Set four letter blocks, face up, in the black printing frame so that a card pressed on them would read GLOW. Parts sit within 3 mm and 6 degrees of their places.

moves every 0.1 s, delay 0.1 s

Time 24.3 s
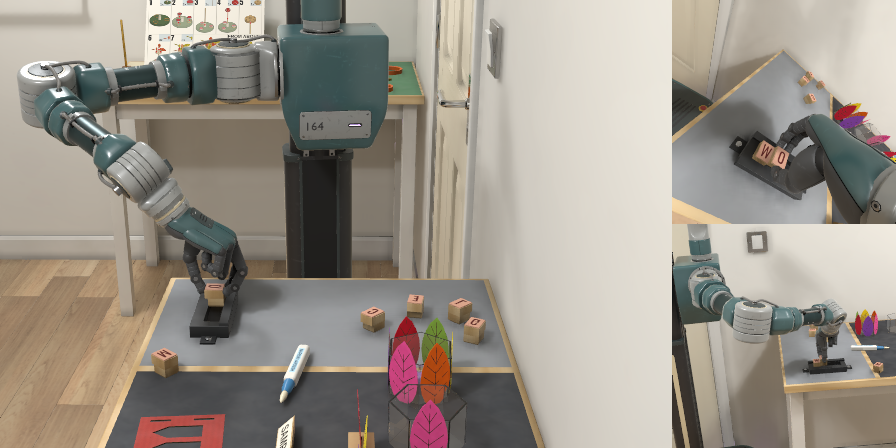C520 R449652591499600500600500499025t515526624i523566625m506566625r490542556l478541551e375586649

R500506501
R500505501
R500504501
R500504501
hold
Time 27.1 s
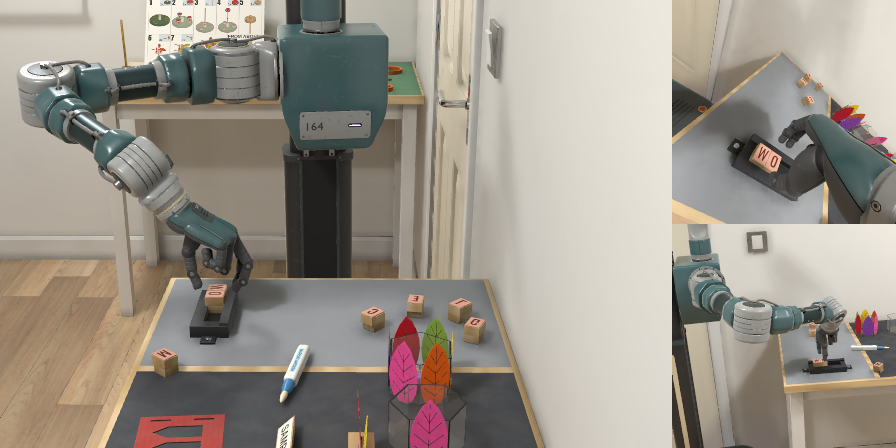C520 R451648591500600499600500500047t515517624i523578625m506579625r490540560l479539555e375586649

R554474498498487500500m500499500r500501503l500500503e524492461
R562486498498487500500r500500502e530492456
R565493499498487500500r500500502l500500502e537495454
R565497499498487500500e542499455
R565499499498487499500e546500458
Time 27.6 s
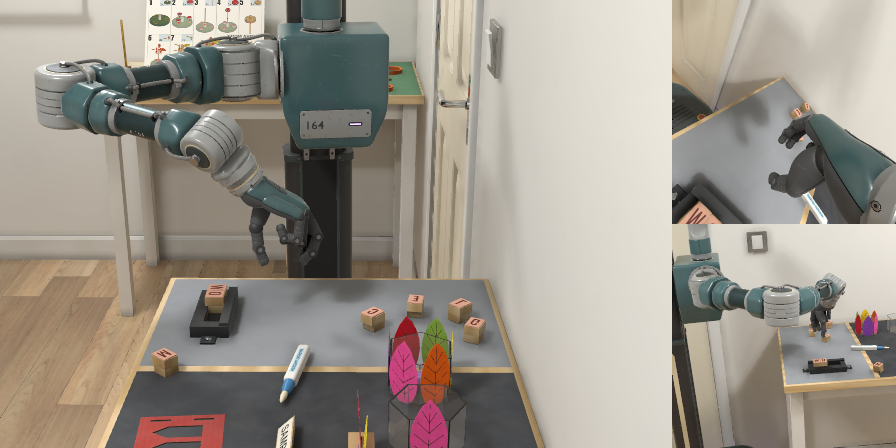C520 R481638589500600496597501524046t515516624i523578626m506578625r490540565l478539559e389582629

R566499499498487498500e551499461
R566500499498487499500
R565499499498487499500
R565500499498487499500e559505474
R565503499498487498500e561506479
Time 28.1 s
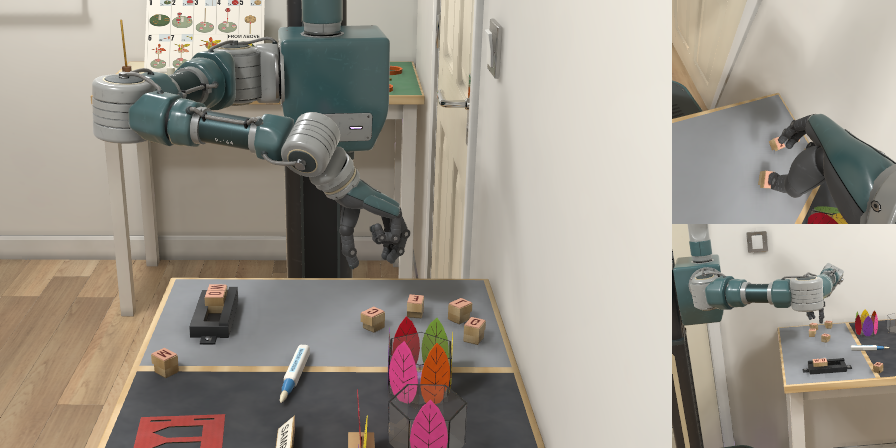C520 R515638587503600494589501546046t515516624i523578626m506578625r490541566l478539560e417582609

R565506499498487498500e565508483
R560511499498488499500e563513490
R549517499498490499500e555517495
R534521500499492499500e540516499
R517521500499495499500
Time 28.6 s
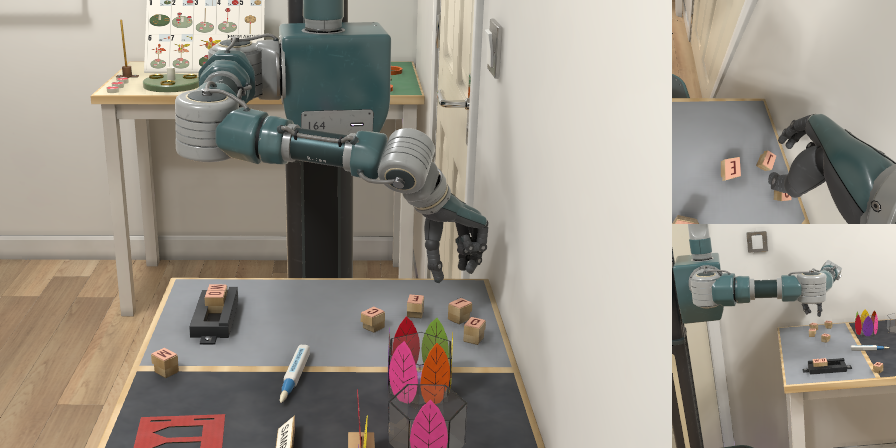C520 R545644586506600492577501564046t515516624i523578626m506578625r490541566l478539560e449587601

R505515500
R499508501
hold
R500500501
hold
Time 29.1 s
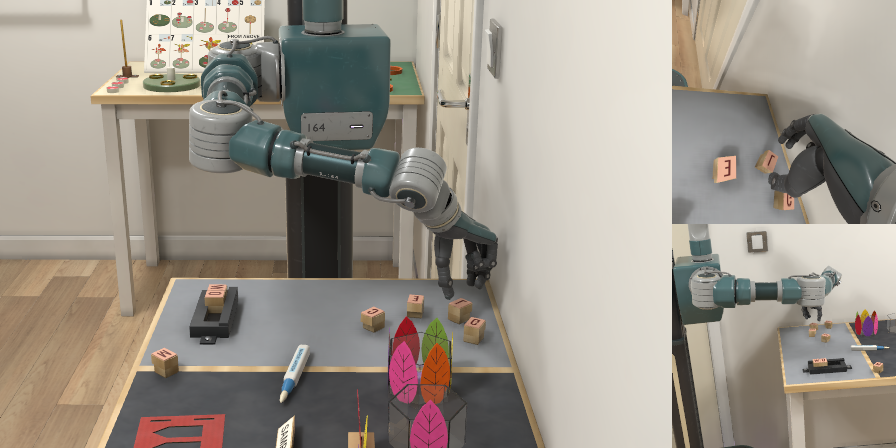C520 R547649585507599492575500566046t515516624i523578626m506578625r490541566l478539560e454592601

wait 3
R500504501
R499509501500499499500t500502500i500497500m500498500
R498514501t501504500i500498500m500499500
R499515501t501509499i500495499m500496499r500500498l501500498
R500513501t500504500i500495500m500496500r500500501l501500500
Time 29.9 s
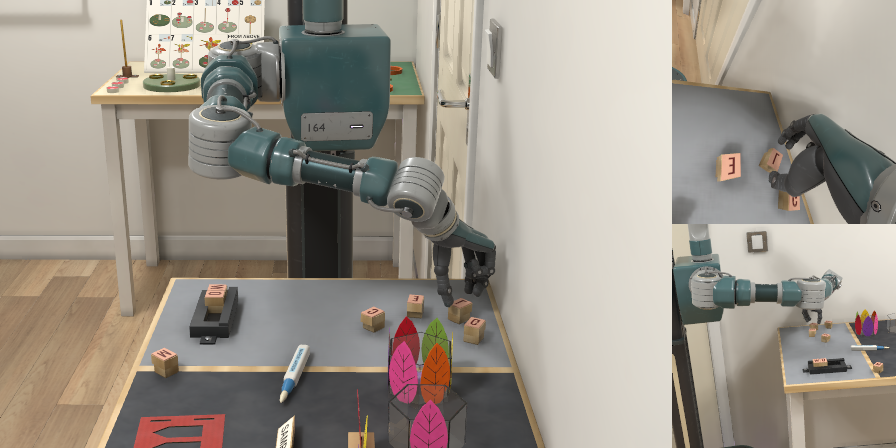C520 R547653585508599492574500567042t515519624i523576626m506576625r490541566l478539560e454594601

R501508501t500507500i500491500m500491500r500500501
R501504502t500502500i500496500m500491500l500500501
Rt500503500i500495500m500496500
Rt500501500i500499500m500501500
Rt501509498i500496499m500498499r500500498l500500499
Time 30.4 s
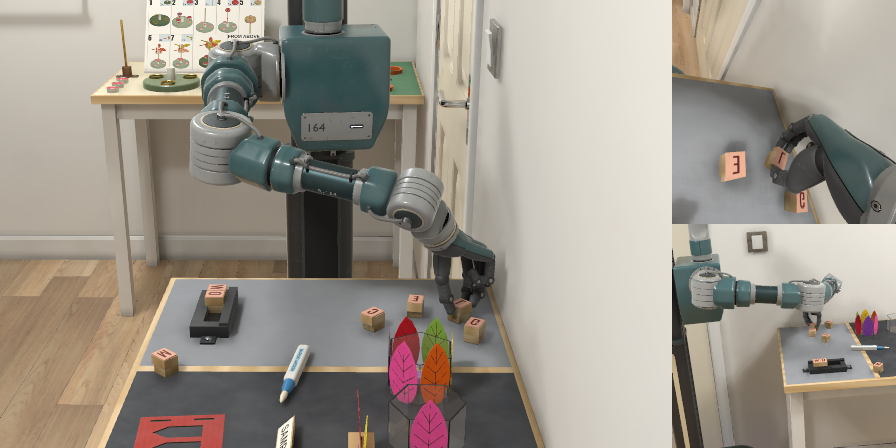C520 R547657585508599492574500567028t515524624i523567626m506568625r490541566l479539560e454597602

Rt501516496i499493498m500493498r500500497l500500497
Rt502519495i499491497m500491497l501500497
R501498501i499490497r500500497
R501490501500501500500t501518495i499489497m500491497r500500497l501501497
R500480501500503500500e498486498
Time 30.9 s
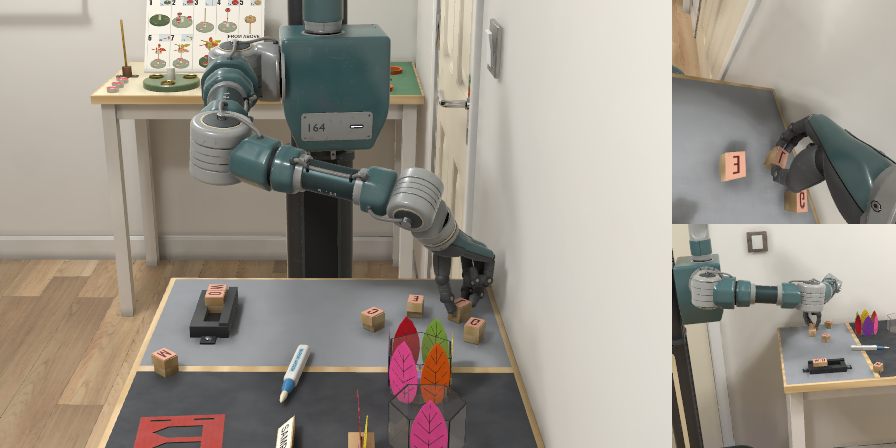C520 R547656585507599492574500567025t515527624i524567625m506567625r490541562l479539557e454596602

R496474501500513500500r500500497l500500498
R491474501500524501500t502519495i499490498l500500498
R485477501500530501500r499501497l500500498
R480481501500532500500e466468503
R476486500500532500500i498490497r500501498l500501498e466465506
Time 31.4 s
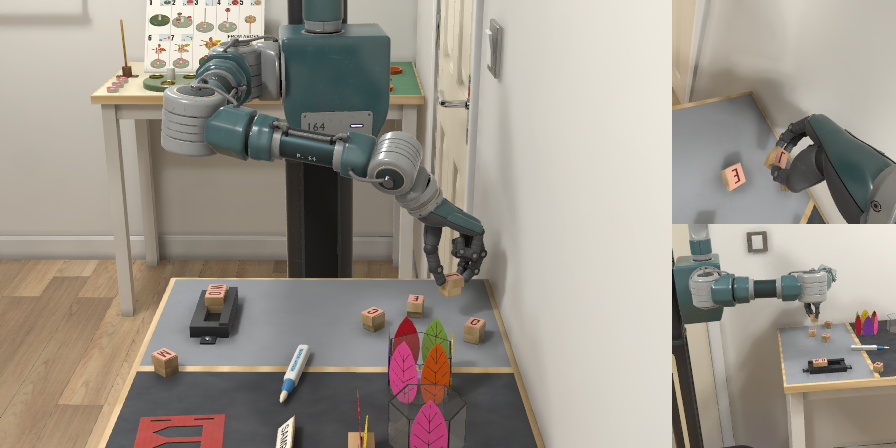C520 R542644585504599490593500537025t515527624i524566626m507567625r490541558l479540553e444586601

R473489500501532500500e470461509
R472492501501532500500e475461511
R472493500500533500500r499501499l500501499e480464512
R473496500500533501500
R473497500501533501500
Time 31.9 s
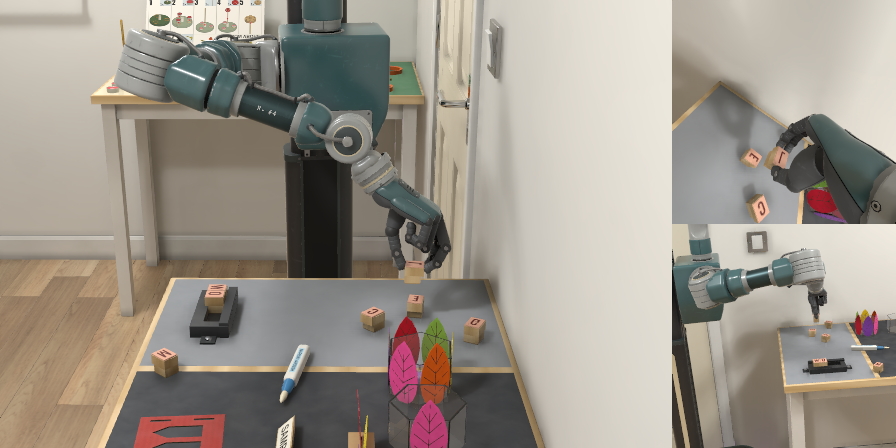C520 R527639585498599489598500480025t515527624i523566625m507567625r490542556l478541551e429565606

R472498500500532501500
R471498500500532500500
R472499500500533500500
R472499499500533501500
R472499499500532501500e495499503
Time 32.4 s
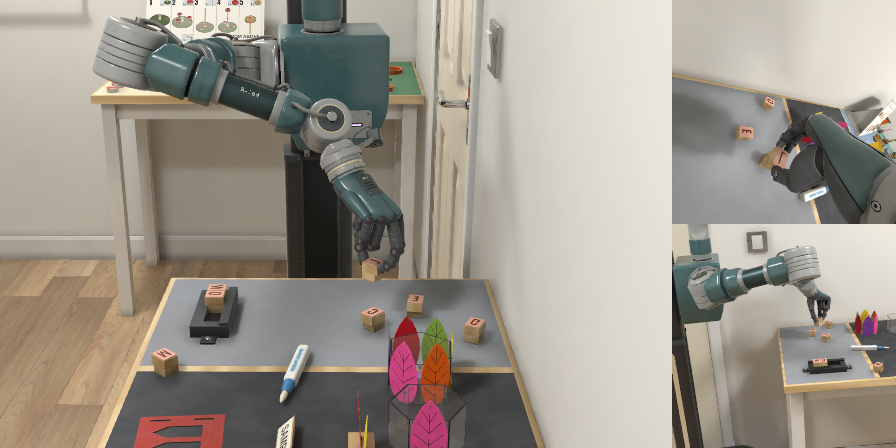C520 R512638585493599493570500429025t515527624i523566625m507567625r490542556l478542551e420561610

R472499499500532501500e497496503
R472500500500532501500
R471500500500532501500t503519494r500501500
R471500499500532501500
R471500499500533501500e501498500
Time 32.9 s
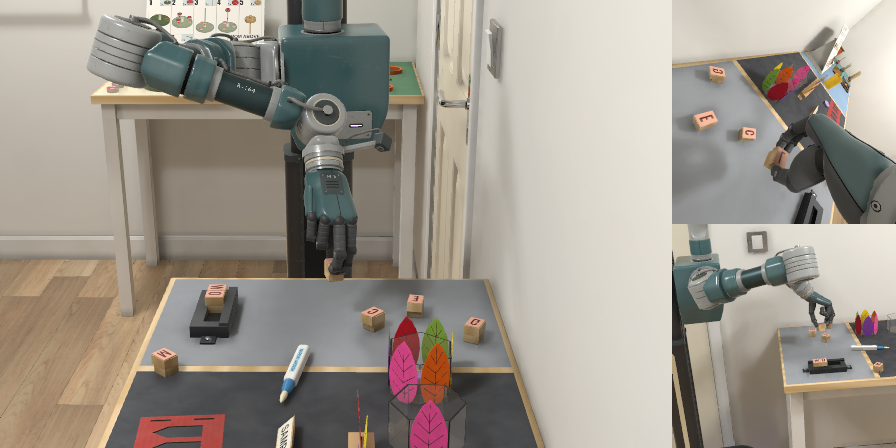C520 R496638584490599498520500402025t515527624i523566625m507567625r490543556l478542551e418561612

R472500500500533501500e502499499
R472500500500532501500
R471500500501532501500e499501500
R471500500501532501500e498501501
R471500500500532501500e497502501
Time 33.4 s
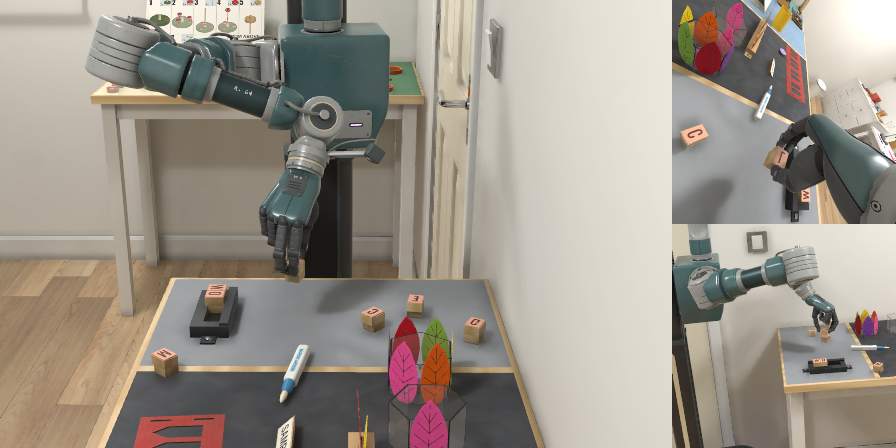C520 R480638584491599504462500408025t516527624i523566625m507567625r490543556l478542550e417561612

R471500500500532501500e495504501
R471500499500532501500e492504502
R471501499500532501500e492506502
R471502500500532501500e490507503
R471502500500531500500e491500505
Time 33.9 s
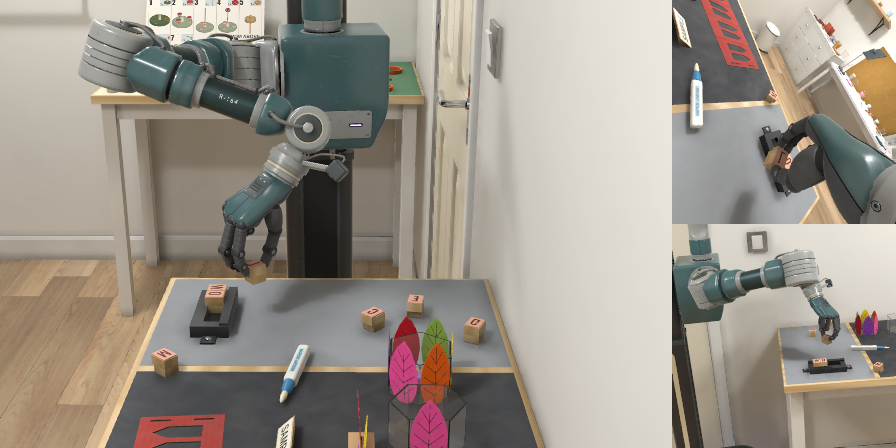C520 R464638584494599509417500444025t516527624i523566625m507567625r490543556l478542550e414563613

R471502500500531500500e493495506
R473502500500531501500e492497505
R476505500500528501500
R481509500500524500500
R489512501500515500500
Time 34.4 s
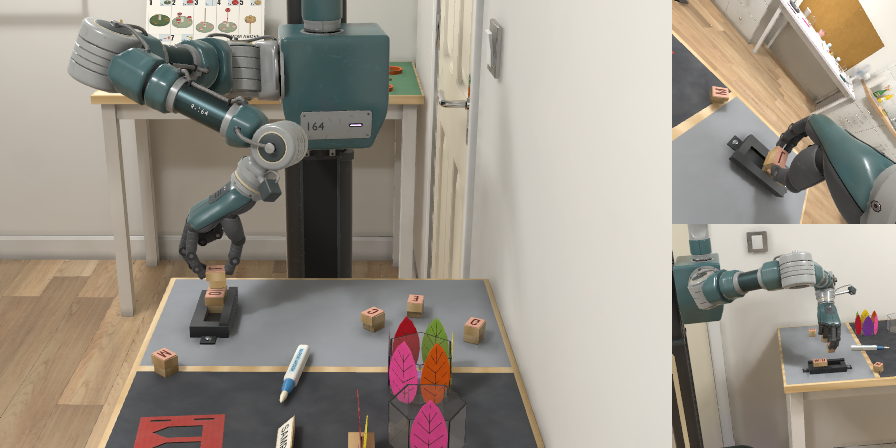C520 R450641583500599511400500496025t516527624i523566625m507567625r490543556l478542550e409563616

R497513501500506501500
R501508501500501501500
hold
hold
hold
R501500501
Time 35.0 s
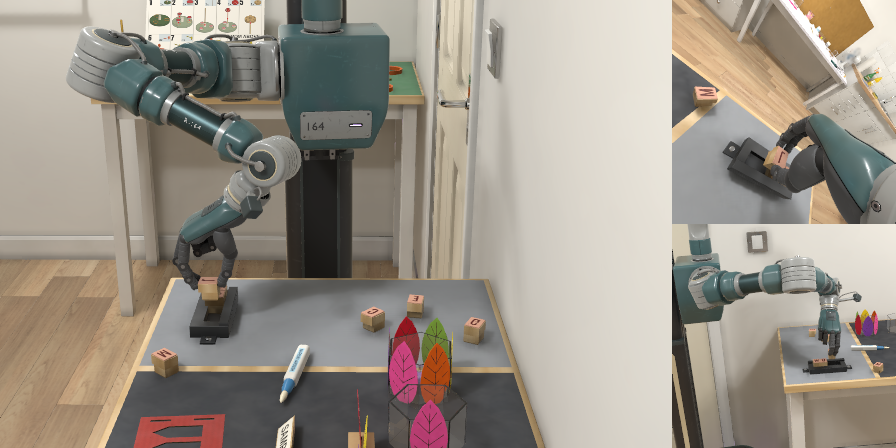C520 R448645584500599511400500505025t516527624i523566625m507567625r490543556l478542550e409567615

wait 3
R501500501
R501503501
R502505501500499500500
R502505501
R502505502500499499500
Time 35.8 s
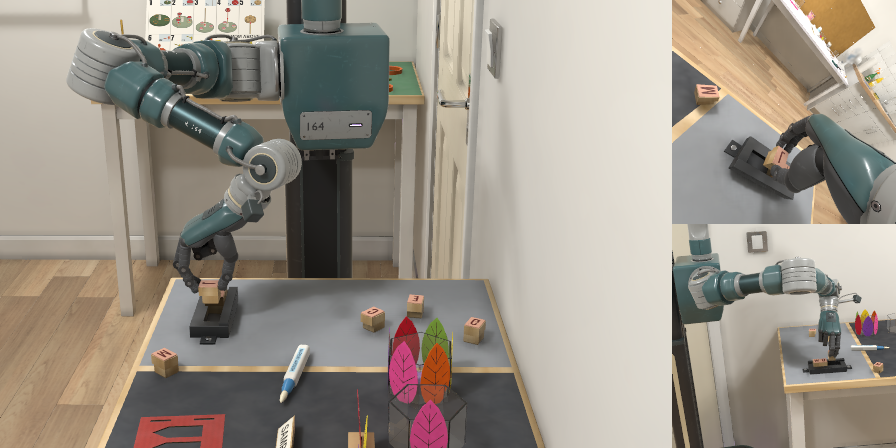C520 R448647583500599511400500504025t516527624i523566625m507567625r490543556l478542550e409567615

R501505502499499499500
R501505501499499500500
R502505501
R503505502500499500500
R503504503
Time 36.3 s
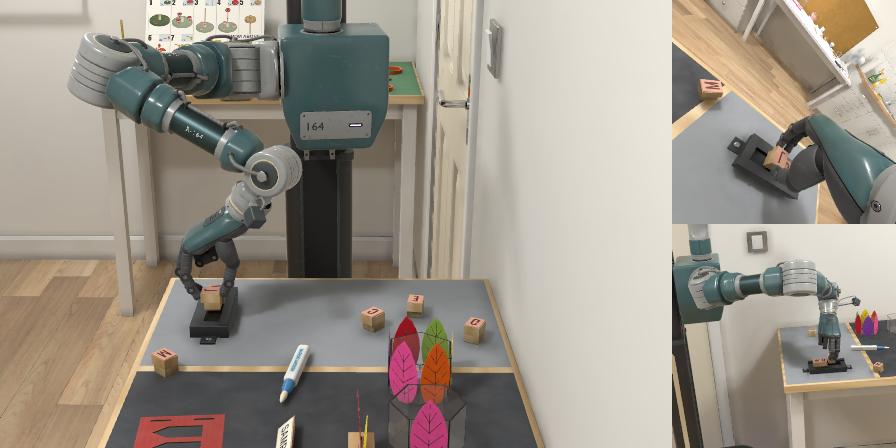C520 R449650584501599510400500503025t516527624i523566625m507567625r490543556l478542550e409569614

R503504504
R502505503
R502506502t501518495m499491497
R501505500
R501505500
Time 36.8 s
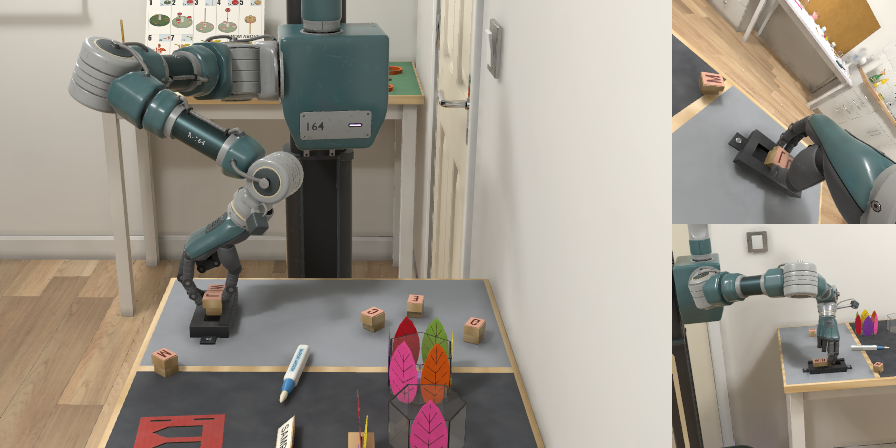C520 R449652584501599511400500502025t516527624i523567625m506567625r490543556l478542550e410570614

R501505501
R501505501
R501504501
R501499501
hold
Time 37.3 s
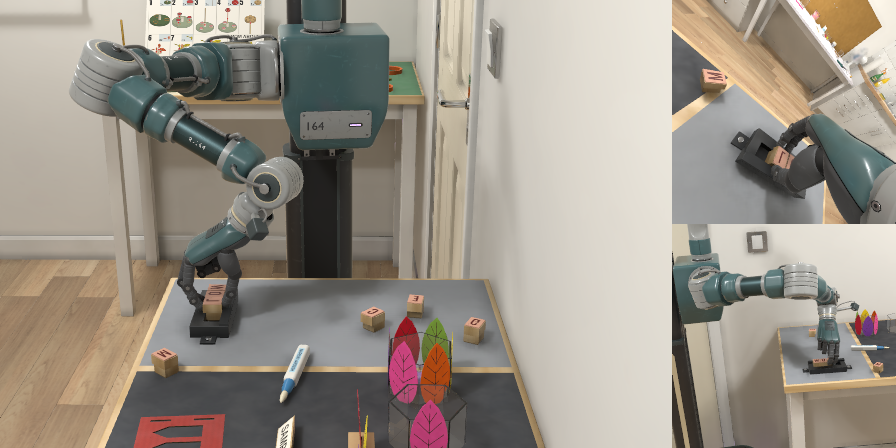C520 R449654584501599510400501502025t515527624i523567625m506567625r490543556l478542550e410571613

hold
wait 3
Rt501515496i499491498m500493498
Rt500506499i500497499m500497499
Rt500499500i500501500m500501500
Rt500499500i500501500m500501500
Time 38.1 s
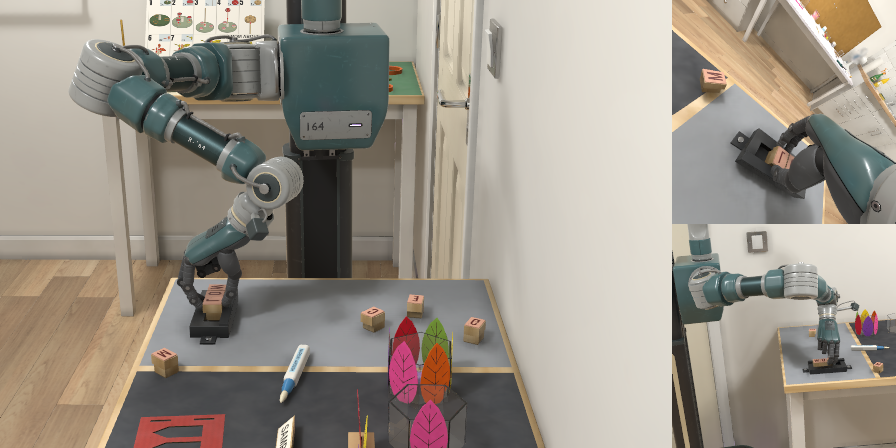C520 R449654584501599510400500502026t515527624i523567626m506567625r490543556l478542550e410571613

Rt500498500i500502500m500502500
Rt500498500i500502500m500502500
R501500501t500497500i500503500m500503500
Ri500503500m500502500r500499501l500499501
Rt500498500r500500503
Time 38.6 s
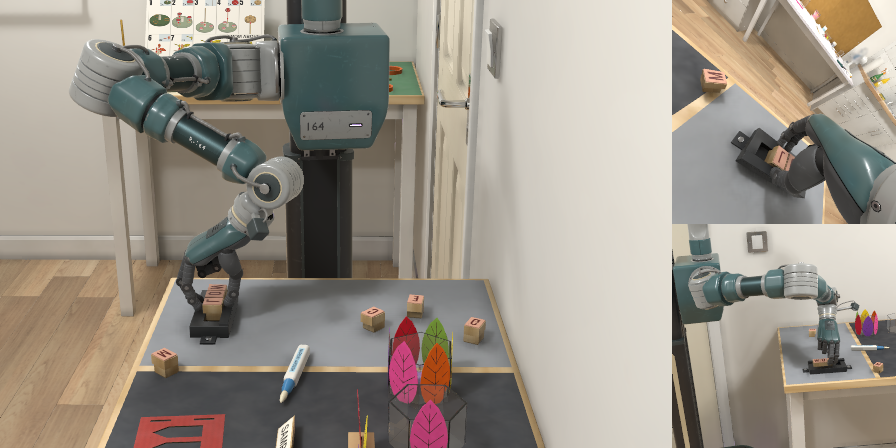C520 R450654584501599510400501502033t515523624i524571626m506571625r490543556l478542551e410571613

Rr500500503l500499501
R501498501t500497500i500501500m500502500r500500503l500500501
R501490501t500492500i500505500m500505500l501499505
R501480501500498500500t500494500m500505500r500497504l501499504
R502474500500489500500t500497500r500498504
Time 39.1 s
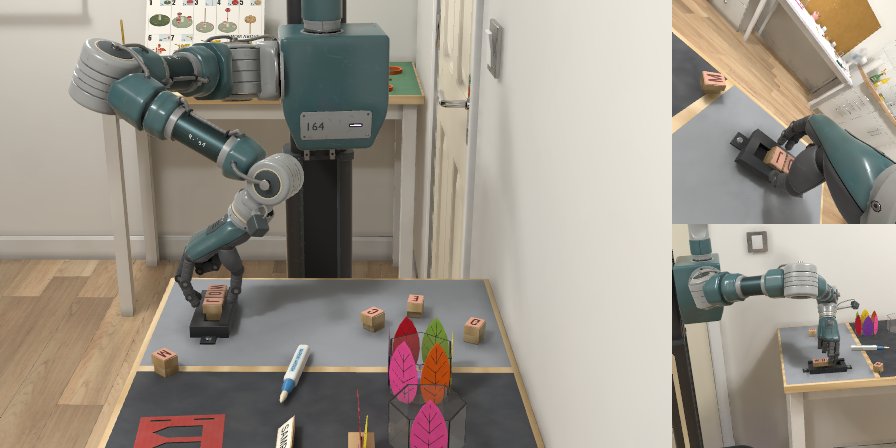C520 R450652584501599510400500502043t515517624i524576626m506575625r490542560l478540555e410571614

R505472498501478501500r500498503l500500502
R510473495501472501500r500500502
R515475493501470501500r500500502l500500502e502482504
R520479491501469501500e505483502
R523482489502469501500r500500501l501500502e505487501
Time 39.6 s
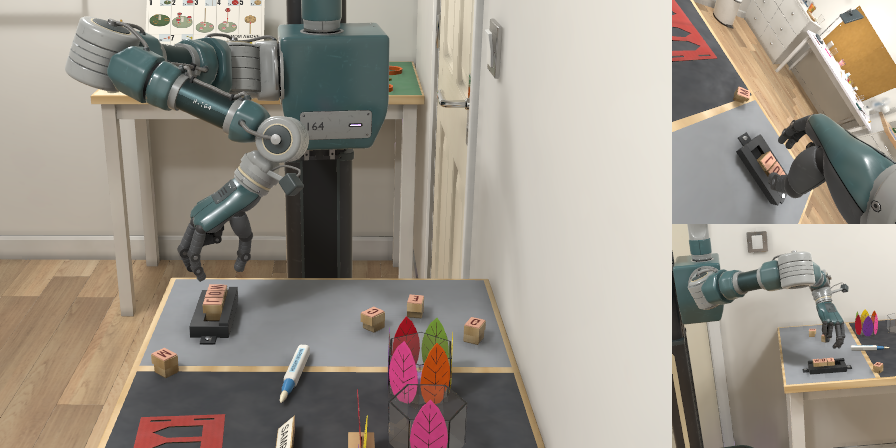C520 R454638581495599511408500460046t515516624i524577626m506577625r490540565l478540558e408563616

R526486489502469501500r500500501e505490500
R527489489501469501500e506493499
R528492489500469500500e506495499
R529494489501469500500e504496499
R529495490501469501500e504497499
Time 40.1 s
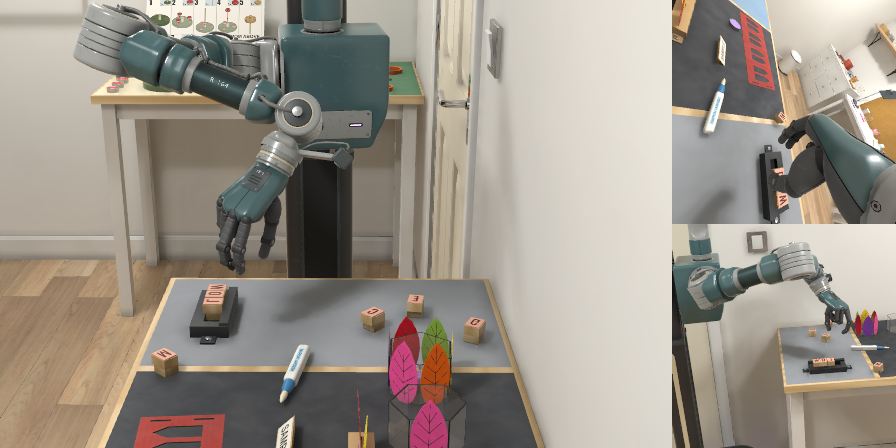C520 R467632575487599509445500417046t515516624i524577626m506577625r490540566l479539559e412557616

R530496491500469501500e503498499
R530498492500469501500
R530498493500470501500
R530499494500470501500
R530499494500469501500e502502498
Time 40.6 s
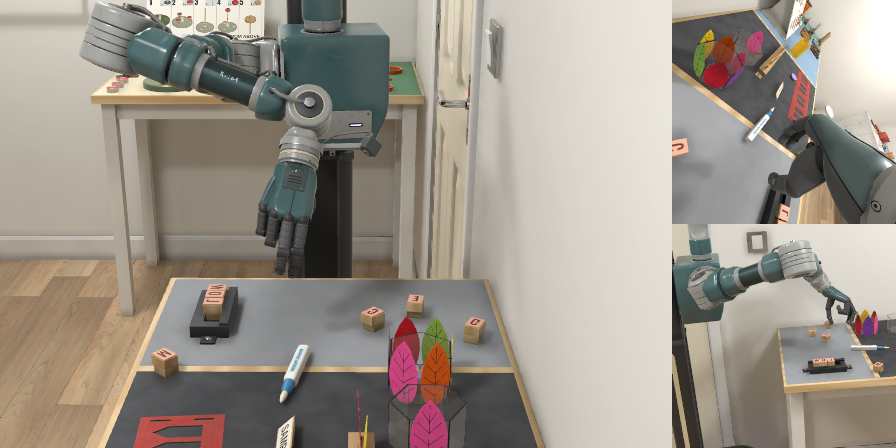C520 R482631569482598501498500400046t515516624i524577626m506577625r490540566l479539559e415557615

R530500495500469501500e502502498
R530500495499469500500e502504498
R530501497499469500500e503506497
R530500498499469501500e504505496
R531500499499469501500e507505495
